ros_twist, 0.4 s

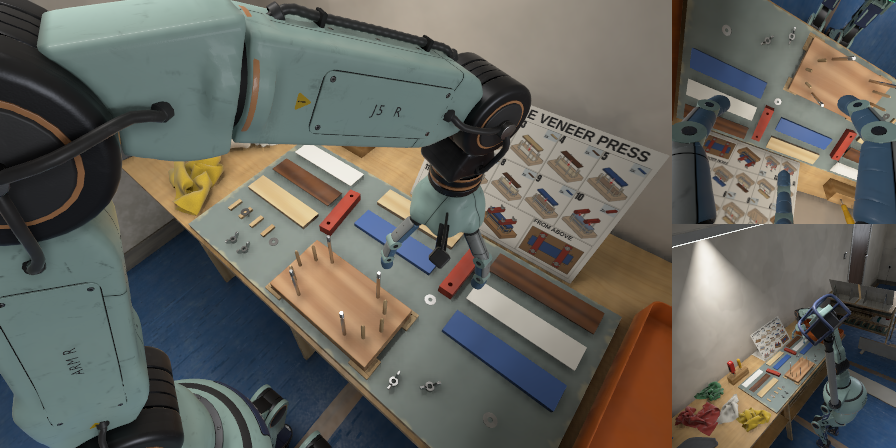R 396 -166 276, 0 0 -100, 12 99 0, 132, tips 0 -74 147, 64 37 147, -64 37 147. Base. Camera 92 -270 741, 43 43 -79, 64 -76 -7

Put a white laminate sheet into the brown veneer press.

twist: {linear: {x: 0.100, y: -0.114, z: -0.163}, angular: {x: -0.02, y: 0.00, z: -1.23}}
gripper: {position: 0.103}
thumb: {thumb_x: 0.000, thumb_y: 0.016, thumb_z: 0.000}
index: {index_x: -0.031, index_y: -0.016, index_z: 0.000}
middle: {middle_x: 0.031, middle_y: -0.016, middle_z: 0.000}
cmd_vel: {linear: {x: 0.000, y: 0.000}, angular: {z: 0.000}}
